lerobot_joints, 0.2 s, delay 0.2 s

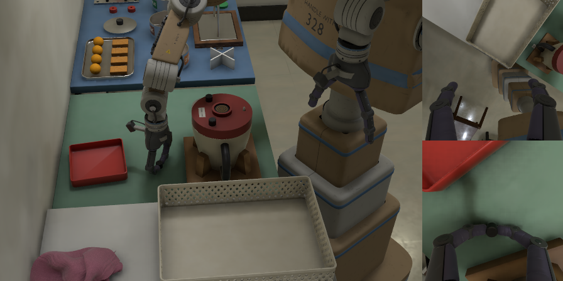R joints 83 10 -127 51 -53 15 -69, 476 -235 0, 0 0 -100, -87 -49 0, 13, tips 0 -17 130, 0 13 130. L joints 149 27 -119 114 -70 46 -98, 332 223 381, 0 0 -100, 0 -100 0, 126, tips 0 75 146, 0 -74 147. Torso joints 481. Base. Camera 1102 774 1103, -47 -59 -65, -78 63 0
{"right_j1.pos": 82.7, "right_j2.pos": 9.6, "right_j3.pos": -127.5, "right_j4.pos": 51.5, "right_j5.pos": -52.7, "right_j6.pos": 15.3, "right_j7.pos": -68.9, "right_grip.pos": 10, "right_thumb_x.pos": 0.0, "right_thumb_y.pos": -16.6, "right_thumb_z.pos": 129.8, "right_index_x.pos": 0.0, "right_index_y.pos": 13.2, "right_index_z.pos": 130.4, "left_j1.pos": 149.0, "left_j2.pos": 26.8, "left_j3.pos": -119.3, "left_j4.pos": 113.9, "left_j5.pos": -69.8, "left_j6.pos": 45.6, "left_j7.pos": -98.1, "left_grip.pos": 100, "left_thumb_x.pos": 0.0, "left_thumb_y.pos": 74.5, "left_thumb_z.pos": 146.0, "left_index_x.pos": 0.0, "left_index_y.pos": -74.0, "left_index_z.pos": 146.6, "t1.pos": 480.7, "forward.pos": 0.0, "left.pos": 0.0, "turn_left.pos": 0.0}

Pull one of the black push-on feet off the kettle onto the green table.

{"right_j1.pos": 82.9, "right_j2.pos": 9.7, "right_j3.pos": -127.4, "right_j4.pos": 51.8, "right_j5.pos": -52.8, "right_j6.pos": 15.2, "right_j7.pos": -68.7, "right_grip.pos": 14, "right_thumb_x.pos": 0.0, "right_thumb_y.pos": -19.8, "right_thumb_z.pos": 129.9, "right_index_x.pos": 0.0, "right_index_y.pos": 16.5, "right_index_z.pos": 130.5, "left_j1.pos": 149.0, "left_j2.pos": 26.8, "left_j3.pos": -119.4, "left_j4.pos": 113.9, "left_j5.pos": -69.8, "left_j6.pos": 45.6, "left_j7.pos": -98.1, "left_grip.pos": 100, "left_thumb_x.pos": 0.0, "left_thumb_y.pos": 74.6, "left_thumb_z.pos": 146.0, "left_index_x.pos": 0.0, "left_index_y.pos": -74.0, "left_index_z.pos": 146.6, "t1.pos": 480.6, "forward.pos": 0.1, "left.pos": 0.0, "turn_left.pos": 0.0}
